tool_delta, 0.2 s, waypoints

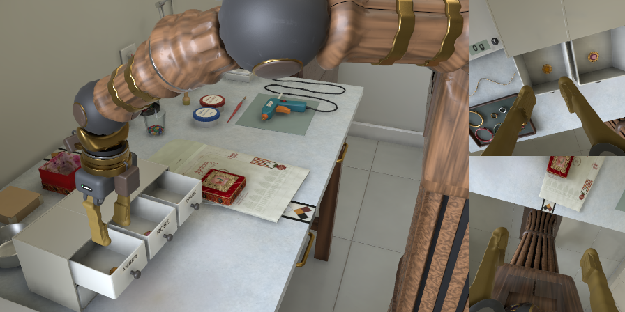R 124 221 806, 0 100 0, 37 0 93, 100. L -194 472 561, -10 99 4, 43 0 90, 34. Camera 647, 0 53 85, 100 0 0

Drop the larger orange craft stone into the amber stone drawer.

R500500500500500500500 L471500457500500500512
